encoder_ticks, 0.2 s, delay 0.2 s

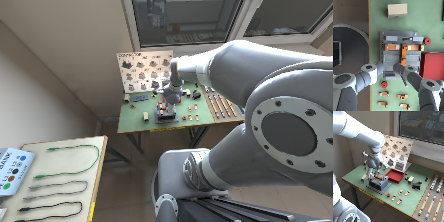R joints -3 -7 9 131 -2 60 -15, 407 123 161, 6 18 -98, 100 3 6, 17, tips 0 -21 175, 30 112 167, 0 19 178, -30 109 169. Torso joints 646. Base. Head -3 56. Camera 10 153 703, 56 -3 -83, -6 -100 0
2016,1968,2146,3540,2024,2731,1874,17,0,-21,175,30,112,167,0,19,178,-30,109,169,646,0,0,2048,2009,2683

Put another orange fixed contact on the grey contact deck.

2079,1975,2074,3549,1964,2730,1810,20,0,-23,175,30,124,158,0,20,178,-30,123,159,646,0,0,2048,2009,2683
